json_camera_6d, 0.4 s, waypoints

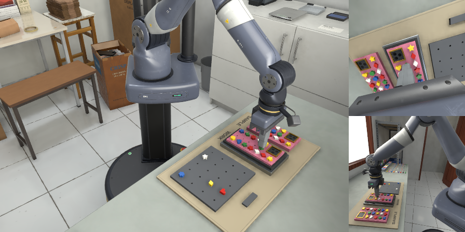R 265 80 884, 1 81 58, -72 41 -56, 0. Base. Camera 1470, -1 -81 -59
{"arm": {"position": [0.265, 0.080, 0.884], "rotation": [0.698, 0.415, -0.584, -0.716, 0.412, -0.563], "gripper": 0.000}, "base": [0.000, 0.000, 0.000]}

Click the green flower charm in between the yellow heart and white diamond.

{"arm": {"position": [0.263, 0.093, 0.895], "rotation": [0.698, 0.415, -0.584, -0.716, 0.412, -0.564], "gripper": 0.000}, "base": [0.000, 0.000, 0.000]}
